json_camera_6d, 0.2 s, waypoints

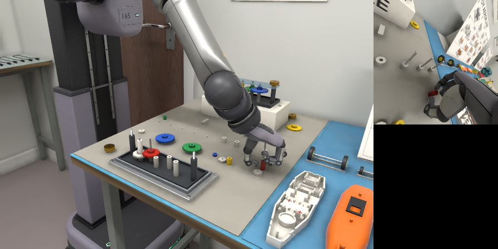R 164 91 629, 0 92 40, 100 -2 5, 11, tips 14 23 91, 15 55 91, 5 37 62, -8 34 55. Base. Camera 342, 0 -92 -40
{"arm": {"position": [0.164, 0.091, 0.629], "rotation": [-0.056, -0.402, 0.914, 0.998, -0.023, 0.051], "gripper": 0.011, "thumb": [0.014, 0.023, 0.091], "index": [0.015, 0.055, 0.091], "middle": [0.005, 0.037, 0.062], "ring": [-0.008, 0.034, 0.055]}, "base": [0.000, 0.000, 0.000]}

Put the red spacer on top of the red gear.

{"arm": {"position": [0.164, 0.090, 0.629], "rotation": [-0.057, -0.399, 0.915, 0.998, -0.024, 0.051], "gripper": 0.004, "thumb": [0.014, 0.027, 0.091], "index": [0.015, 0.051, 0.091], "middle": [0.005, 0.037, 0.062], "ring": [-0.008, 0.034, 0.056]}, "base": [0.000, 0.000, 0.000]}
